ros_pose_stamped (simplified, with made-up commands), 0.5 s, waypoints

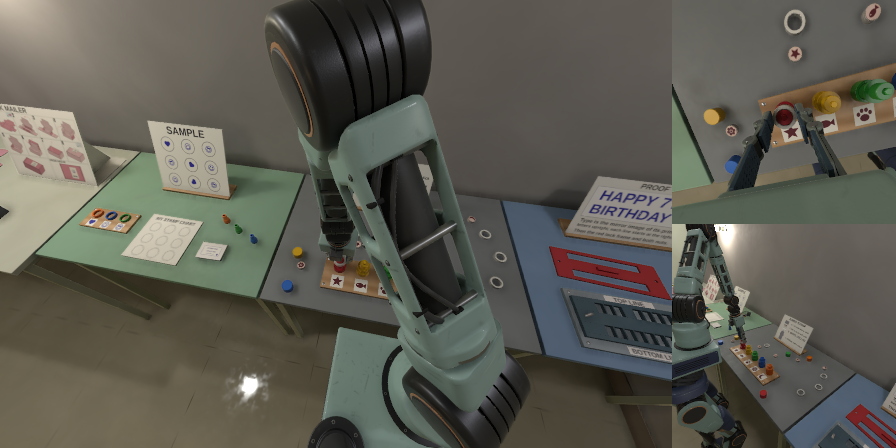R 347 206 89, 19 0 -98, 0 -100 0, 39. Base. Camera -9 149 773, 57 11 -81, 19 -98 0
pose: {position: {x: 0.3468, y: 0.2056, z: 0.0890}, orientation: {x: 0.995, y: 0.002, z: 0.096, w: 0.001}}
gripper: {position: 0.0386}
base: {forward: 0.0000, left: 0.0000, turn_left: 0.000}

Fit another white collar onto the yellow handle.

pose: {position: {x: 0.3470, y: 0.2056, z: 0.0804}, orientation: {x: 0.995, y: 0.002, z: 0.096, w: 0.000}}
gripper: {position: 0.0578}
base: {forward: -0.0001, left: 0.0000, turn_left: 0.000}
